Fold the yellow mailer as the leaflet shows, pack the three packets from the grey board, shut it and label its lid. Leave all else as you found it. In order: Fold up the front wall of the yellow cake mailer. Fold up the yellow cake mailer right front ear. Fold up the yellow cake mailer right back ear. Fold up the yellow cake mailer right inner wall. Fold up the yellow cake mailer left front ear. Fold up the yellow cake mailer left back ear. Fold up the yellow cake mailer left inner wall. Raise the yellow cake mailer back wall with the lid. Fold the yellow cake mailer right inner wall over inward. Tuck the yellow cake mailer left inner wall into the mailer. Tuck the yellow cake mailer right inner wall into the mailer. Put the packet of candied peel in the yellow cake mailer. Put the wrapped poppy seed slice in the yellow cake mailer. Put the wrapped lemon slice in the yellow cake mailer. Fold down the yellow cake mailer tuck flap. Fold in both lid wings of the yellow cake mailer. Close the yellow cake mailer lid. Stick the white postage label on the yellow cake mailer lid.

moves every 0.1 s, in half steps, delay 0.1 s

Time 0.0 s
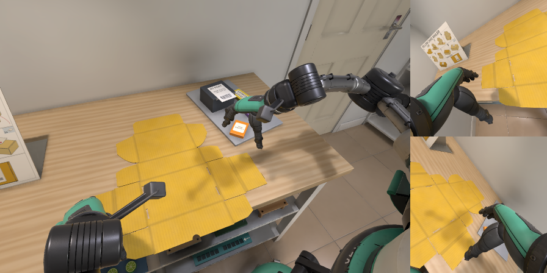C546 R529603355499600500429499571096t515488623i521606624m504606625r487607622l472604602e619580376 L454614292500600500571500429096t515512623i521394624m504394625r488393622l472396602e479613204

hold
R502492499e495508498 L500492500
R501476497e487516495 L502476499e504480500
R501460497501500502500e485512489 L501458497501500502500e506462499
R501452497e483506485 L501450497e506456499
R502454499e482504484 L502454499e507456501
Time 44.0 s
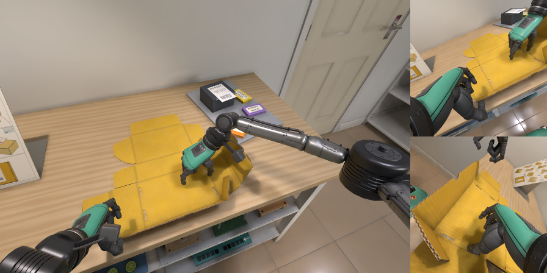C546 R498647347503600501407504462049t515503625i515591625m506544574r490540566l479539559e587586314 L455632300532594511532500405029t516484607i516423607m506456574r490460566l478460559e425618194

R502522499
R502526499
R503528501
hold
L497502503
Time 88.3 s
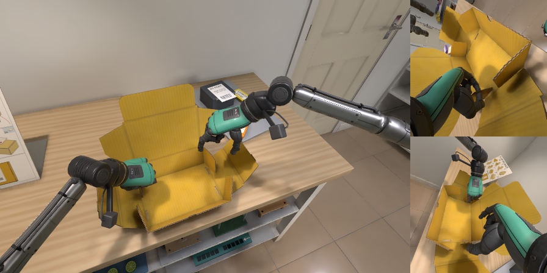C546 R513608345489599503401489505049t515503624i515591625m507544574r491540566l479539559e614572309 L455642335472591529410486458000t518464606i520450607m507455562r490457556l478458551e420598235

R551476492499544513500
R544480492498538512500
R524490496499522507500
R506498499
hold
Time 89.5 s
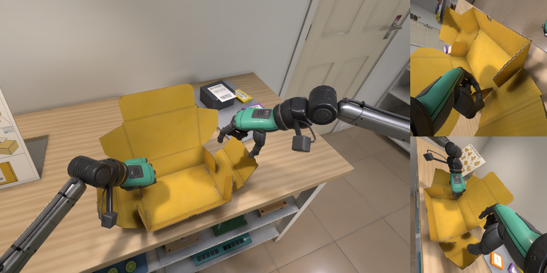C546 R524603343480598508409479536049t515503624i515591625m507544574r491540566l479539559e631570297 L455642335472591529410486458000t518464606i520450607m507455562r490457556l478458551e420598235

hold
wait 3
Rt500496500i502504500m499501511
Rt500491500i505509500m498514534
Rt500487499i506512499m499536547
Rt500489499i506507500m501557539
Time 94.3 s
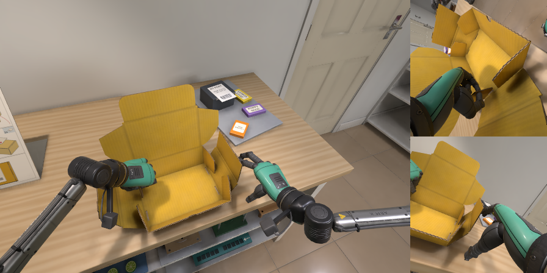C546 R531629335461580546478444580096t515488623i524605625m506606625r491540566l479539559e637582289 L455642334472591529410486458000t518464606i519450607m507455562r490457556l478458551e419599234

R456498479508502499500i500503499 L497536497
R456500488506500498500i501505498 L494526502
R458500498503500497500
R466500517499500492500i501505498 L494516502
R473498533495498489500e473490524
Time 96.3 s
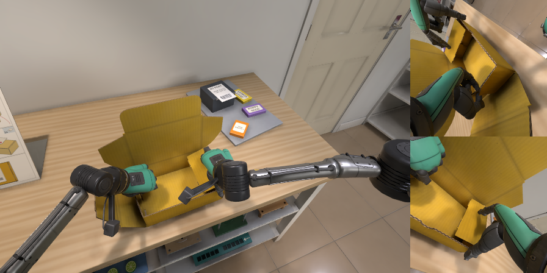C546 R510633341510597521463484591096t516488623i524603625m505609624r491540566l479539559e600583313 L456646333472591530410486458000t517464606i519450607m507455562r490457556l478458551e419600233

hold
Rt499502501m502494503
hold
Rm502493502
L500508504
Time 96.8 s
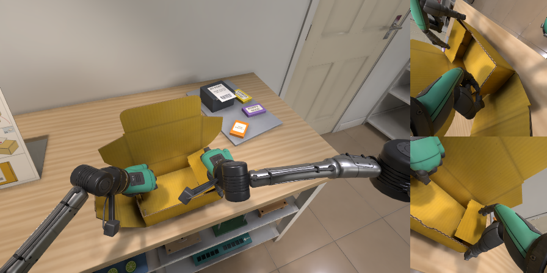C546 R510633341510597521463484591096t516488623i523606624m506609625r491540566l479539559e600583313 L456646333472591530410486458000t517464606i519450607m507455562r490457556l478458551e419600233

Rt499501500 L500500504
Rm502493501 L500498504
Rm502493502 L500500504
hold
hold
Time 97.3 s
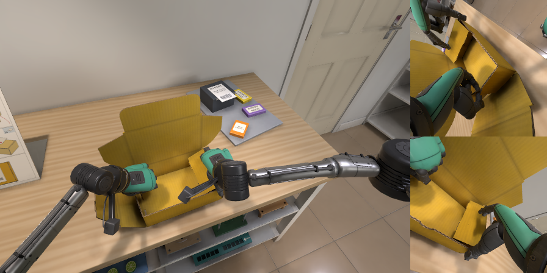C546 R510633341510597521463484592096t515488623i523606624m506607625r491540566l479539559e600583313 L456645333472591529410486458000t517464606i519450608m507455562r490457556l478458551e420600233

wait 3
Rm502492502
hold
hold
Rt499502499 Lt501487492i503512492
Rt499502500 Lt500497498i501503498
Rt499503500 Lt500501500i500499500
Rt500503501 Lt500502500
Rm502492502 Lt500502500i499498501
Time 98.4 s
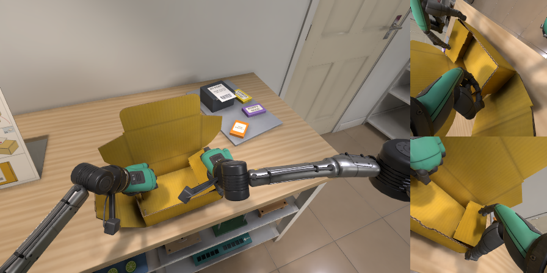C546 R510633341510597521463484592096t515489622i523606624m506607625r491540566l479539559e600583313 L456645333472591529411485458000t517465606i520449608m507455562r490457556l478458551e420600233

Lt500503500i499497501
Rm502491502 Lt500507501i499490500m500500502r500501502l500501501
Lt499510501i498485500m500501507r500503503l501503503
Rt501503501 Lt499513500i498482499m500502508r500501505l500502504
Lt498510501i498486500m500502508r500501503l501502506
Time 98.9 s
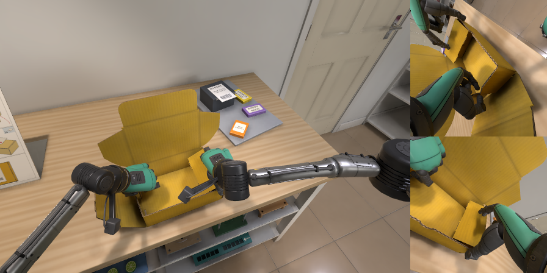C546 R510633341510597521463484592096t515489623i523606624m507607625r491540566l479539559e600583313 L456646333471591529411485458010t517472607i518440608m507456565r490458557l478459552e420600234

Lt500506500m500500505r500500502
Lt500501500m500499504r500499504l501500504
Lt501499499r500500504l500500502
Ll500500502
L499496503
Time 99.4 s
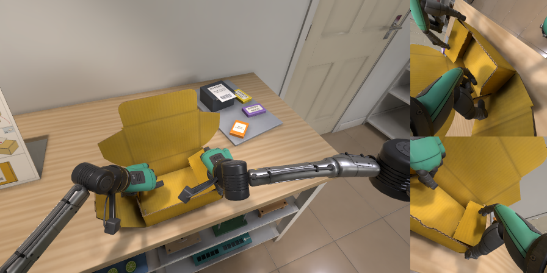C546 R510633341511597521463484592096t515490623i523606624m507607625r491540566l479539559e600583313 L456645333471591529411485458025t516481607i516426608m507456574r490459563l479461558e420600234

Rm501491502 L503482501r500501501
L504468498r500501501
L504462498r500501501
L505462496499500498500
Rm501490502 L502458495499502494500
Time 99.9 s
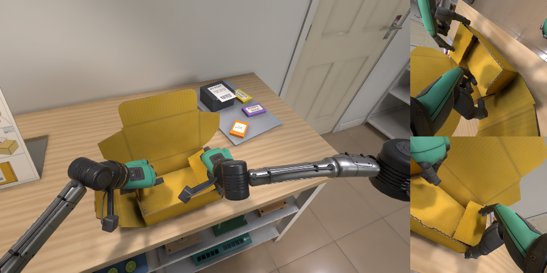C546 R510633341511597521463484592096t515490623i523606624m506607625r491540566l479539559e600583313 L456639332471591529411485458025t517480606i516426608m507456574r490460565l478461560e419598234

L500450489499502492500e488478492
L495438483498502486500
L491428478498504481500
L490424476500506478500
Rt501502500 L490422476498504479500
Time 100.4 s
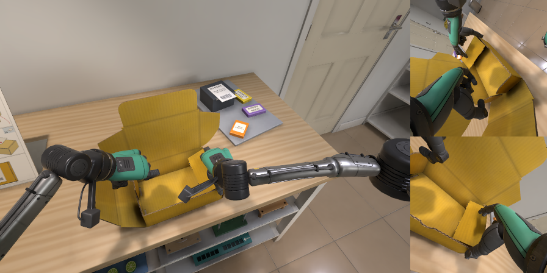C546 R510633341510597521463484592096t515490623i523606624m506607625r491540566l479539559e600583313 L456624328482594529409495460025t517480606i516426608m507456574r490460566l478461560e415593231

L491430478497504482500
L496446484498504486500
L497472493499502492500
Rt500502501
hold
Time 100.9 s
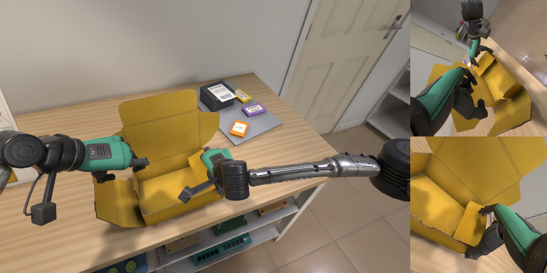C546 R510633341510597521463484591096t516491623i523606624m506607625r491540566l479539559e600583313 L455608323497596529407508463025t517480606i516426608m507456574r490460566l478461560e413590227

hold
hold
Rt501502500m501490503
hold
hold
L501500502
hold
Rt501502501m501490502 L499500503
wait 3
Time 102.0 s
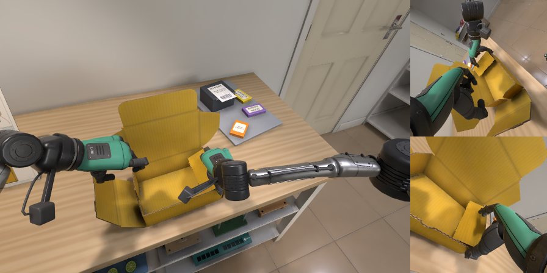C546 R510633341510597521463484591096t516490623i523606624m506606626r491540566l479539559e600583313 L455608323497596529407508463025t517480606i516426608m507456574r490460566l478461560e413590227

Rt500502500m501490501
hold
hold
hold
Rt500501500
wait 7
Rm501491502
hold
Rm501491503
hold
hold
hold
hold
hold
hold
Rm502491502
hold
hold
hold
hold
hold
Rm501491501
hold
hold
hold
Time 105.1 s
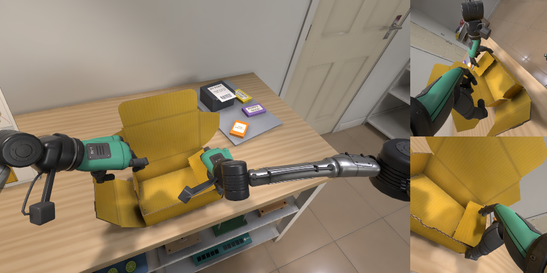C546 R510633341510597521463484592096t515491623i523606624m506606625r491540566l479539559e600583313 L455608323497596529407508463025t517480606i516426608m507456574r490460566l478461560e413590227

hold
hold
Rm501491502
hold
hold
hold
hold
Rt501501501m501491503
hold
hold
hold
Rt500502500
hold
hold
hold
Rt500501500
Rm501490502
hold
hold
hold
Rm501490501
hold
hold
hold
Rm501491502
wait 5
Rm501490503
hold
hold
hold
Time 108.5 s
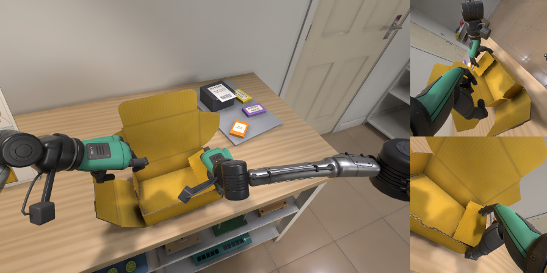C546 R510633341510597521463484591096t516491623i523606624m506606625r491540566l479539559e600583313 L455608323497596529407508463025t517480606i516426608m507456574r490460566l478461560e413590227

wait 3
Rt499502500
hold
Lt500501500i500499500
L499512513501498506500t500503500i500497499
L499528529501494517500
L498544542500490526500
Rt500501501 L500554550500488530500t499501500
L500556546500490526500
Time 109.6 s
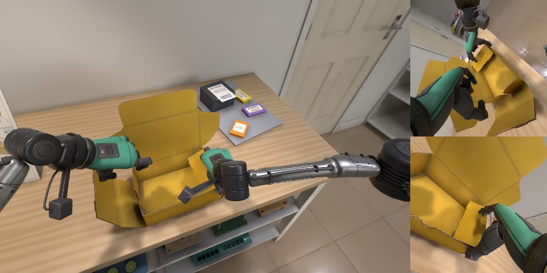C546 R510633341510597521463484591096t515491622i523606624m506607626r491540566l479539559e600583313 L455613327485595528409498459028t517483607i516423607m507456574r490460566l478461560e415590231

L501556532501494517500
Rm501490501 L500554520501496508500
L499552513e504512500
L499538509
L501516506
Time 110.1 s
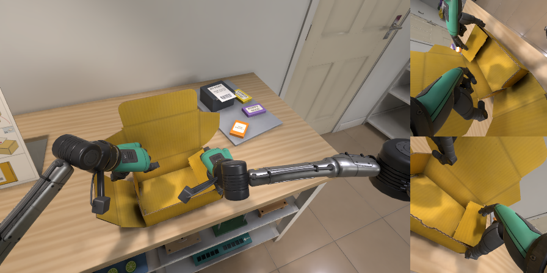C546 R510633341510597521463484591096t515491623i523606624m506606625r491540566l479539559e600583313 L454628335470592527412485454029t516483607i516423607m507456574r490460566l478461560e418593237

Rt501502500
hold
Rm502491502
Rt500502501
Rm502490503
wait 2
Rt500502500m501490502
Rt500501500
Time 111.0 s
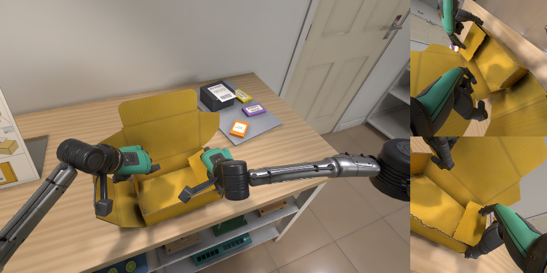C546 R510633341510597521463484592096t516491623i523606624m507607625r491540566l479539559e600583313 L454630335470592527412485454029t516483607i516423607m507456574r490460566l478461560e419594237

hold
Rt500502500
Rt500502500
hold
Rt500501500
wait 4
Rm500491502
Lt500499500i500501501
L499512503t501495500i500505501
Rm501491502 L499526503
L499534503t501495500i501505500
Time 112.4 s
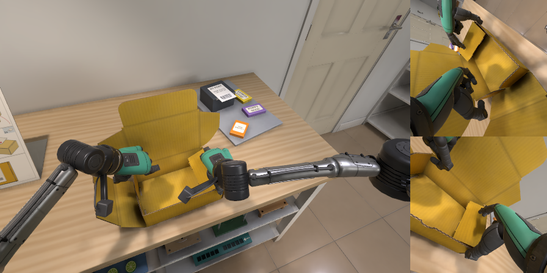C546 R510633341510597521463484591096t516491623i523606624m506606625r491540566l479539559e600583313 L454631336470592527412485454025t516481607i516426608m507456574r490460566l478461560e419594237

L499536503i501505500
L499536503i501505500
L501534502t500499500i500505500
L501524502t500497500i500505500
L499510503t500497500i500505500
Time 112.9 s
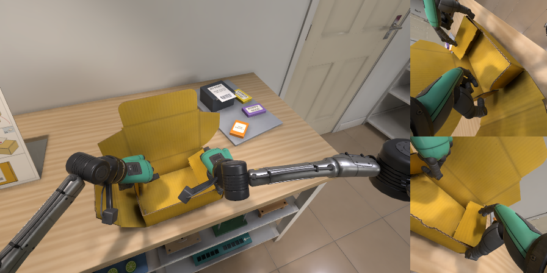C546 R510633341510597521463484591096t516491623i523606624m506606625r491540566l479539559e600583313 L454640336470592527412485454017t517477607i517433608m507456574r490460566l478461560e420597236

Lt501496500i501505500
Lt501496500i501505500
Lt501496500i501505500
Lt500496500i500505500
Lt500496500i500505500
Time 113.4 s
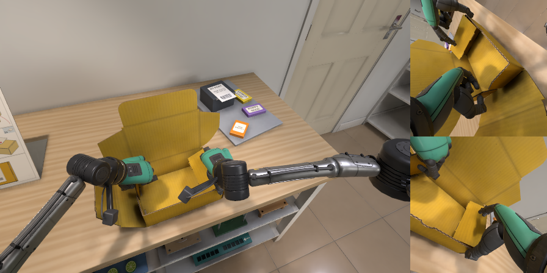C546 R510633341510597521463484591096t516491623i523606624m506606625r491540566l479539559e600583313 L454641336470591527412485454008t518471607i518441608m507456574r490460566l478461560e420598235

Lt500496500i501505500
Lt500496500i501505500
Lt500496499i501505499
Lt500496499
Lt500496500
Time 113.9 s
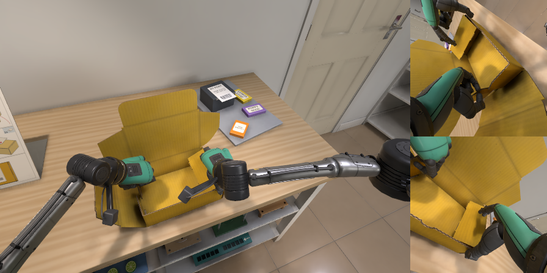C546 R510633341510597521463484591096t516491623i523606624m506606625r491540566l479539559e600583313 L454641336470591527412485454000t518465607i519448608m507456574r490460566l478461560e420598235

Lt500500499
Lt501495497i501506497m500500498r500499498l500500498
Lt501491494i502510493m500500497r500500497l501500497
Rm502491501 Lt501489493i502511492
Lt501488493i502512492m500500497r500500497l501499497
Lt501488494m500500497r500500497
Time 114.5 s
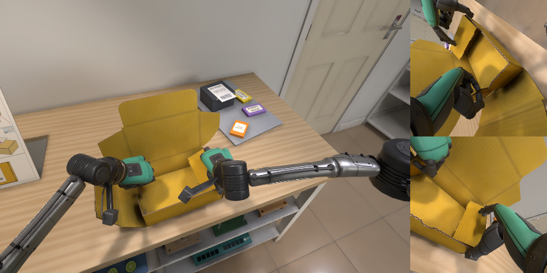C546 R510633341510597521463484591096t516491623i523606624m506606625r491540566l479539559e600583313 L454641336470592527412485454000t518464606i519449607m507456571r490460563l479461557e420598236

Lm500500497l501500498
Rm501491502 Lm500500497r500500497l500500498
hold
Lm500500497r500499497l500500498
Rm501491503 L498500501
Lm500500497l500499498
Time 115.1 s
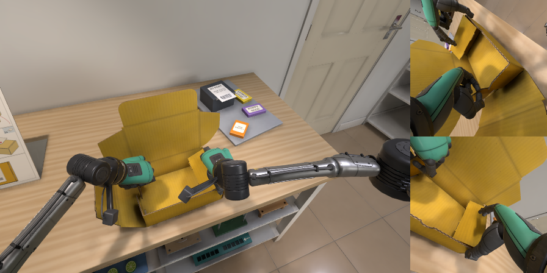C546 R510633341510597521463484592096t516491623i523606624m507606625r491540566l479539559e600583313 L454641336471592528412486454000t518464606i520449608m507456566r491460558l479460553e420598235

Lm500500497r499499499
hold
hold
Lm500499499r500499499l500499499
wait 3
R504512500
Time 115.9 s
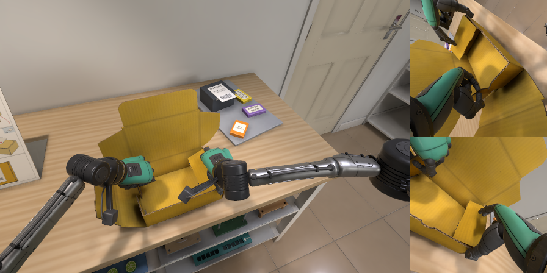C546 R510633341510597521463484591096t516491623i523606624m506606625r491540566l479539559e600583313 L454641336471592528412486454000t518464606i520449608m507455562r490458556l478458551e420598235

R504506500t499501500 L500502500
R505506502 L501504497
R508508503 L501508493
R510508504m500492501 L502510490
R509510505 L503514492
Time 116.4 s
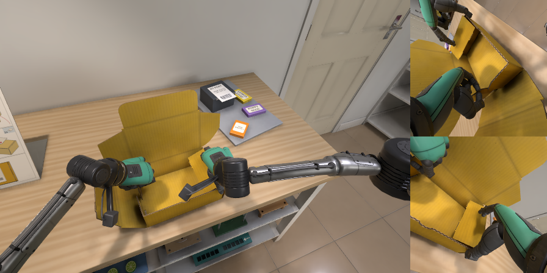C546 R510632342511597520463485592096t516490622i523606624m507605626r491540566l479539559e600583313 L454641335471592528412486454000t518464606i520449608m507455562r490458556l478458551e419598235

R509514505m500493501 L500520496
R506518504 L499524498
R505522502m500494501 L498522501
R503526503m500494501
R503530503m500494501 L496520502
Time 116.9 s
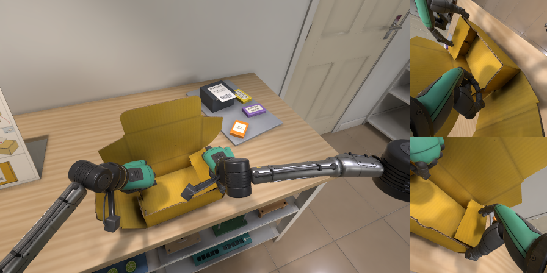C546 R511632342510597521463485592096t515491622i523606624m506605625r491540566l479539559e601583312 L455643334471591528412486454000t518464605i520450607m507455562r490458556l478458551e419599234

R505532502
Rm501494502
hold
Rt501501500m502493503
hold
Rm503493503
R505528507
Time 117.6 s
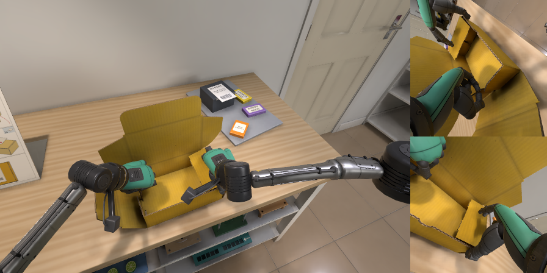C546 R511633342510597523463482591096t515491622i523606624m505607624r491540566l479539559e601584312 L455643334471591528412486454000t518464605i520450607m507455562r490458556l478458551e419599234

Rm503493503
hold
Rt501501501m503493504
hold
hold
Rm503494503
Rt501501500
hold
hold
Rm503495502
hold
hold
Rm504495502
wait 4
Rm503496501
Rt500501500
L496516502
L499506503
L499498503
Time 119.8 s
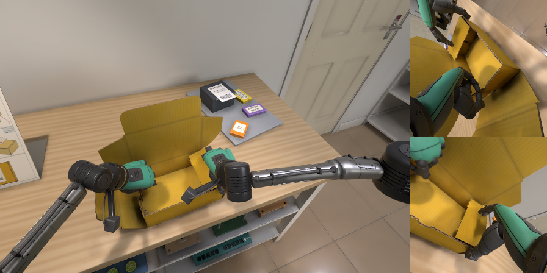C546 R511633342510597523463482591096t516491622i523606624m506606624r491540566l479539559e601584312 L455643334471591528412486454000t518464605i520449607m507455562r490458556l478458551e419599234

L500498504
Rm503496503
hold
Rm504497503
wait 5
L497506508
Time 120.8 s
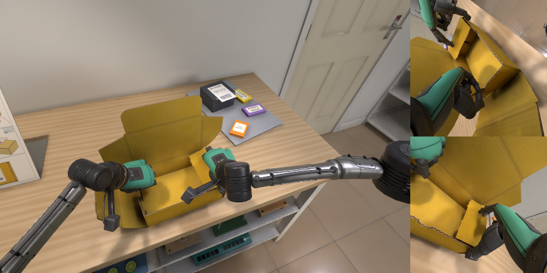C546 R511633342510597523464482591096t515491622i523606624m506606625r491540566l479539559e601584312 L455642333471591528412486454000t518464606i520449608m507455562r490458556l478458551e419598234

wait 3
Rm502495502
hold
hold
Rm501495503
hold
Rm501494503 Lt501493497i501508495
Lt500498499i500502499
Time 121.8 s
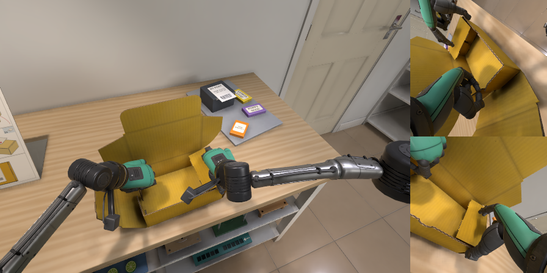C546 R511633342510597523463482591096t515491622i523606624m507608625r491540566l479539559e601584312 L455642334471591528412486454000t518464606i520449608m507455562r490458556l478458551e419598234

Lt500501500i500499500
Lt499501500i499499500
Rm501493502 L501504506t500502500i500498500
Lt500503501i499497500
Lt500507500i499490500m500501503r500501502l500501501
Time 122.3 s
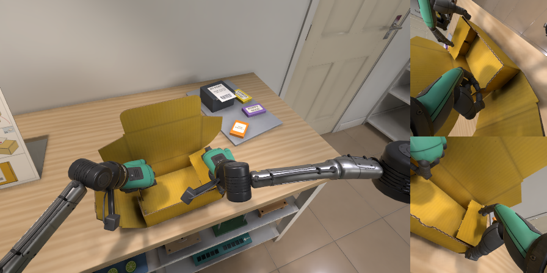C546 R511633342510597523463482591096t515491622i523606624m506608625r491540566l479539559e601584312 L455642334470591528412485454000t517466606i520448608m507455562r490458556l478458551e419598234

Lt499511500i498485500m500501506r500503503l501503503
Lt499514501i498482499r500501506l501502505
Rm503492502 Li498486499m499500506r500501504
Rt501501500 Lt499505500m499500506r500500503l500500503
Lt500500499i499497500m500500505r500500502l500499503
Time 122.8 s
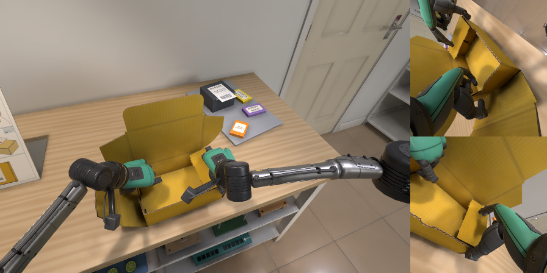C546 R511633342510597523463482591096t515491622i523606624m506607625r491540566l479539559e601584312 L455643334470591527412485454025t516481608i517427607m506456569r490460561l479461555e420598234

Lm500500504r500500502
Rt502501501 Lr500500502l500500502
L500496504r500500502
Rm503491503 L503480501r500500502
L504464500r500500502l501500501
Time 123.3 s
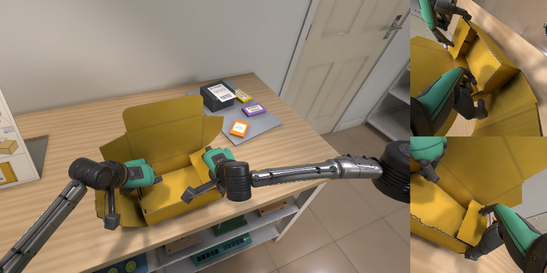C546 R511633342510597523463482591096t516490623i523606624m506607625r491540566l479539559e601584312 L455641334470591528412485454025t517480606i516426607m506456574r490460564l478461558e420598234

L504460498
Rt500502500 L503456497499500498500
L498446490498504490500
L495434483499506483500e481476482
Rm503490503 L489422474499508477500
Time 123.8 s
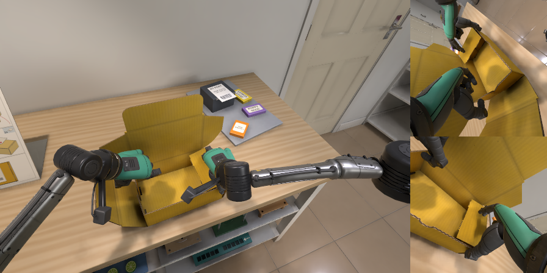C546 R511633342510597523463482591096t516491623i523606624m506607625r491540566l479539559e601584312 L456628331475593528411490456025t517480606i516426607m506456574r490460566l479460559e418595234

L486416473498508475500
Rt500501500 L487422475498508475500
L490438481498506479500
L494470492
hold
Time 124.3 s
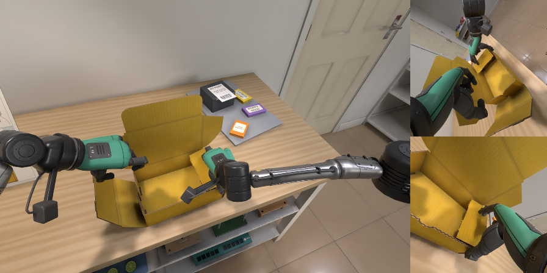C546 R511633342510597523463482591096t516491622i523606624m507607625r491540566l479539559e601584312 L454608324496596529408508461025t517480606i516426607m506456574r490460566l479460559e413589228

Rt499501500m502489503
L499502507500500500500
hold
L500502504
hold
hold
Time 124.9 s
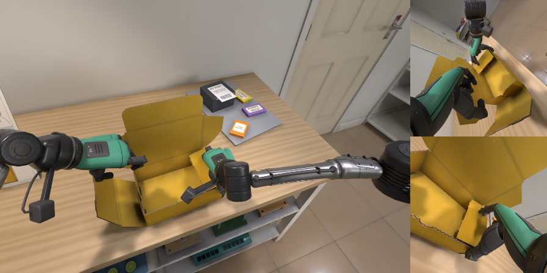C546 R511633342510597523463482591096t515491622i523606624m506607625r491540566l479539559e601584312 L454608324496596529408508461025t517480606i516426607m506456574r490460566l479460559e413589228

Rm502488503
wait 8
Rm503487503
hold
hold
hold
hold
Rm502487503
hold
Rm502487503
Rm502487503
Rm502486503
Rm502486503
Rm502486504
hold
